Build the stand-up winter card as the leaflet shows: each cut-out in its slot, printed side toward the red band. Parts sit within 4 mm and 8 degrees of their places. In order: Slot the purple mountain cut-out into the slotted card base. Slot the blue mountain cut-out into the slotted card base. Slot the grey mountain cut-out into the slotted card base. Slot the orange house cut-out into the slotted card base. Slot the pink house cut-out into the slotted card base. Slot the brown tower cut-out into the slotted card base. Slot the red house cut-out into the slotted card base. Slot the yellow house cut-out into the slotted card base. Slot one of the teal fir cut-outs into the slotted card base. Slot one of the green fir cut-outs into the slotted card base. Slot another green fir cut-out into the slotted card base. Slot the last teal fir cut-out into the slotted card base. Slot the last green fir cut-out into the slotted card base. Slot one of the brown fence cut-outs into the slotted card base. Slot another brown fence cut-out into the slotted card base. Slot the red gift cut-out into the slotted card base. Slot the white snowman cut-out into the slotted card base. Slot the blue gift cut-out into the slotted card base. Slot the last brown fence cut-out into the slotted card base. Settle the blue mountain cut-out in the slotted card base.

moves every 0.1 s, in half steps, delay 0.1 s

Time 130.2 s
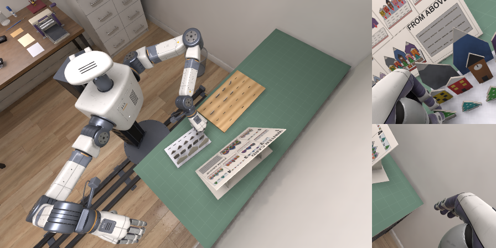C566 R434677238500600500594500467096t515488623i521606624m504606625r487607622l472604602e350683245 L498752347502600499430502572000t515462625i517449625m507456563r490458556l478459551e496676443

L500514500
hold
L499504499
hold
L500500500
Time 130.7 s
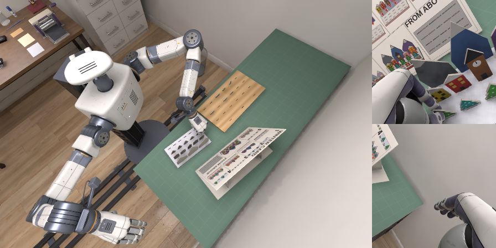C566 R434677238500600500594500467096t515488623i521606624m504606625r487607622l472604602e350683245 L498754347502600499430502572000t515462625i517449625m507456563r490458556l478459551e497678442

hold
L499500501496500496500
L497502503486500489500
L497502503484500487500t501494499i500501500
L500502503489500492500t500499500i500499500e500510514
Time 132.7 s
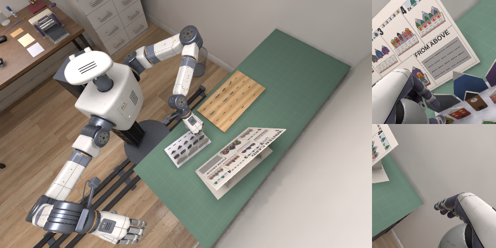C566 R434677238500600500594500467096t515488623i521606624m504606625r487607622l472604602e350683245 L491735335505600495432507573004t515467624i515439626m507457574r490460566l478461560e494667434

L474516455503502503500
L488518477501502501500
hold
hold
L499500501
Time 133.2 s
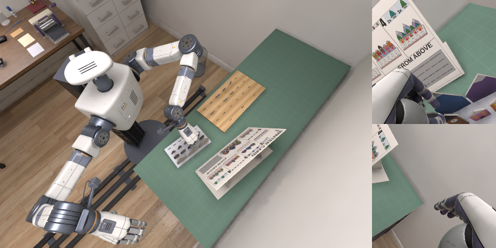C566 R434677238500600500594500467096t515488623i521606624m504606625r487607622l472604602e350683245 L486737325502600499434502575004t515467624i515439626m507457574r490460566l478460560e493666421

hold
hold
L499520504484500487500
L496536510470500476500
L490544510472500480500
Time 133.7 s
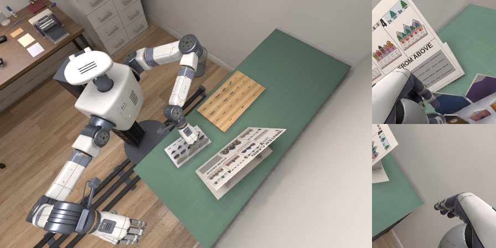C566 R434677238500600500594500467096t515488623i521606624m504606625r487607622l472604602e350683245 L486738325505600496434506575004t515467624i515439626m507457574r490460566l478460560e494667421

L496534504
L499526499
L499518499
L497510503
L497502506t500496500i501506500
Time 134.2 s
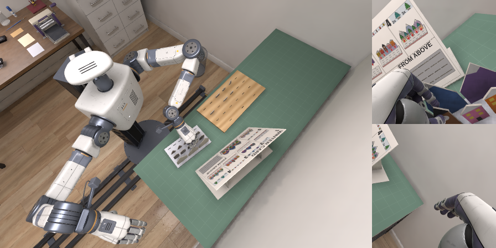C566 R434677238500600500594500467096t515488623i521606624m504606625r487607622l472604602e350683245 L485746325513598483435521573004t515467624i515439626m507457574r490460566l478460560e496675423

hold
Lt500496500i501507500
Lt500496500i501506499
Lt500501500i500499500
Lt500501500i499496499
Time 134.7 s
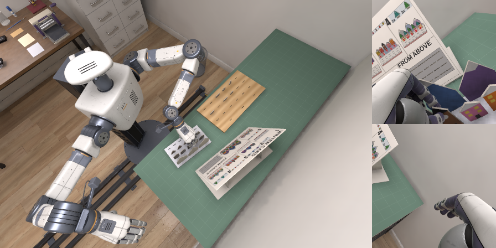C566 R434677238500600500594500467096t515488623i521606624m504606625r487607622l472604602e350683245 L485746326513598483435521573000t515463624i516446626m507457574r490460566l478460560e497675423

Li499495499
hold
Li500499500
hold
hold
L499498501t500503500i500497500
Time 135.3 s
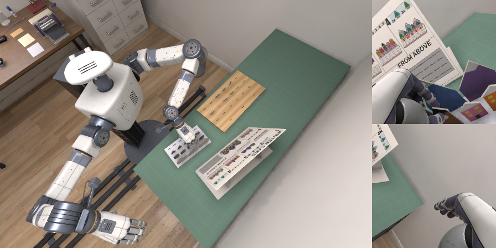C566 R434677238500600500594500467096t515488623i521606624m504606625r487607622l472604602e350683245 L485746326513598483435521573000t515464624i516442625m507456574r490460566l478460560e497675423

L499492501e497488500
L499472501e493474504
L500452503e490464513
L510450515e490468527
L524462532500498500500e495474548
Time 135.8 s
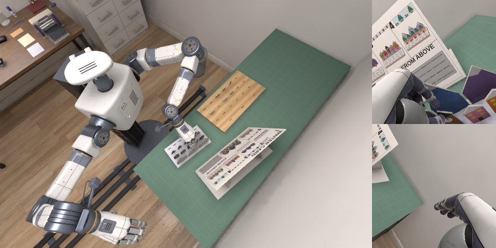C566 R434677238500600500594500467096t515488623i521606624m504606625r487607622l472604602e350683245 L485741326513598483435521573003t515467624i516440625m507456574r490460566l478460560e495671424

L547480560501496501500e496486578
L564494583503496503500e494496600
L573498594503496503500e488502615
L573500597504494504500e483506612
L574500598e474506606
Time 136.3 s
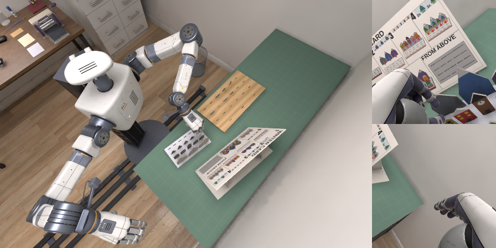C566 R434677238500600500594500467096t515488623i521606624m504606625r487607622l472604602e350684245 L496736342512598485433520571003t515467624i516440625m507456574r490460566l478460560e494668444

L574500595503494503500
L574500595503494503500
L576500597506494503500
L573500597506494503500e461508580
L574500598503494503500e460508570
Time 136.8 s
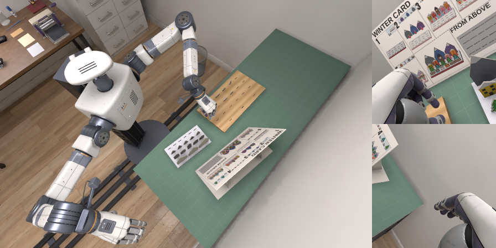C566 R434677238500600500594500467096t515488623i521606624m504606625r487607622l472604602e350684245 L514736366510599488429516569003t515467624i516440625m507456574r490460566l478460560e487671469

L573500594503494503500
L576500597503494503500
L574506595504496501500e471536553
L573516594503496503500
L566540587504496504500
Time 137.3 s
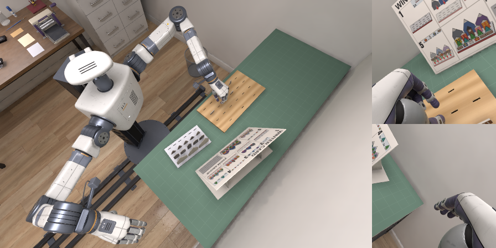C566 R434677238500600500594500467096t515488623i521606624m504606625r487607622l472604602e350683245 L533736390509599491425512565003t515467624i516440625m507456574r490460566l478460560e478675485

L556562572503496503500
L534576545
L516572521501498499500
L503546506
hold
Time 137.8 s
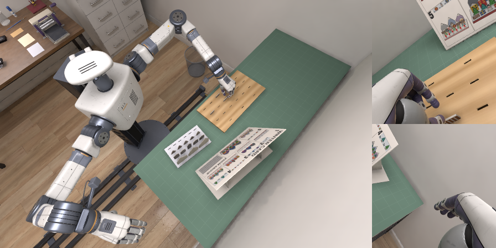C566 R434677238500600500594500467096t515488623i521606624m504606625r487607622l472604602e350683245 L544750405507600493424509564003t515467624i516440625m507456574r490460566l478460560e476683489

hold
hold
hold
L501518499
L500534500
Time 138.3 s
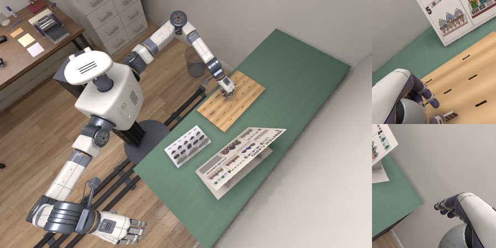C566 R434677238500600500594500467096t515488623i521606624m504606625r487607622l472604602e350683245 L544753405507600494423510564003t515467624i516440625m507456574r490460566l478460560e476684489

L500534500
L501518501t500495500i500503500
L500510500
L500510500t500495500i500503500
Lt500495500i500504500
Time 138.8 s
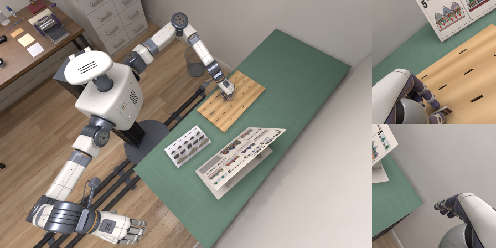C566 R434677238500600500594500467096t515488623i521606624m504606625r487607622l472604602e350683245 L544759405507600494423510564000t515463624i516442625m507456574r490460566l478460560e477686488

Lt500496500
Lt500501500i500504501
Li500504500
L500492500t500499500i501504500
L500482500t501492498i501505498r500500499l500500499
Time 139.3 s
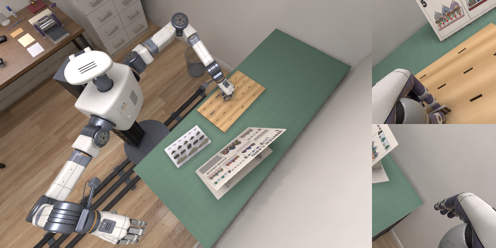C566 R434677238500600500594500467096t515488623i521606624m504606625r487607622l472604602e350683245 L544759405507600494423510564000t515463625i516446626m507456574r490460566l478460560e478687488

L500464500t501488497i501506497m500500497r500500497l500500497
L500454500l501500497
L500464500t500490497i501509497m500500497r500500497
Lm500500497r500500497l501499498
Lt501492498m500500497l500500498
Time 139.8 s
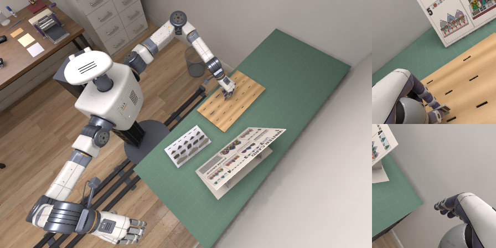C566 R434677238500600500594500467096t515488623i521606624m504606625r487607622l472604602e350683245 L544751405507600494423510564000t515459624i516445626m507456571r490460563l479460557e476685489

Li501509497m500500497r500500497l500500498
L500500500m500500497r500500497l500500498
L497486497
L491464492m500500497r499499498l500499498
L470458473500502500500
